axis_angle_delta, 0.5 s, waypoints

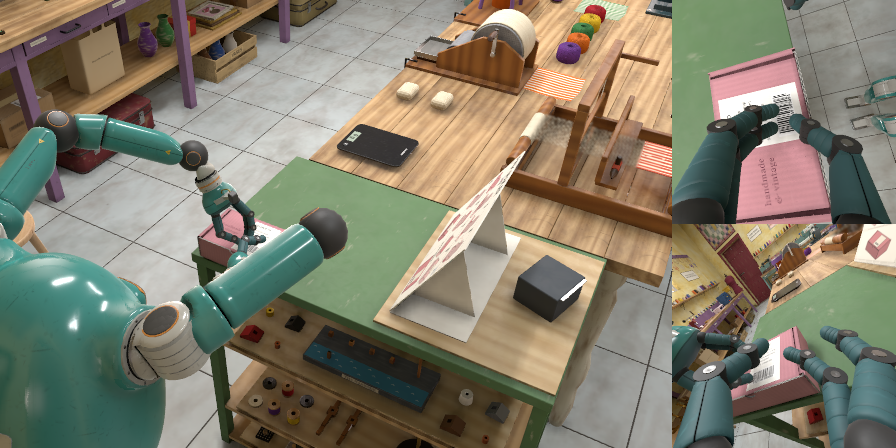R 504 -127 985, 98 9 -19, -1 -88 -48, 35, tips 0 -25 146, 12 47 147, -12 6 145. L 545 -21 943, 2 -53 -85, -95 25 -18, 11, tips 0 15 146, 12 -13 147, -12 -14 147. Base. Camera -504 -824 2057, 69 36 -63, 48 -88 2

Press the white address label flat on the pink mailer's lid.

right position: 0.0 0.0 0.0; gripper: 3.6; thumb: 0.0 0.0 0.0; index: 0.0 0.0 0.0; middle: 0.0 -0.1 0.0
left position: 0.0 1.1 -1.0; rotation: -0.48 0.75 -0.46 0.1; gripper: 1.1; thumb: 0.0 0.0 0.0; index: 0.0 0.0 0.0; middle: 0.0 0.0 0.0
base: 0.0 0.0 0.0
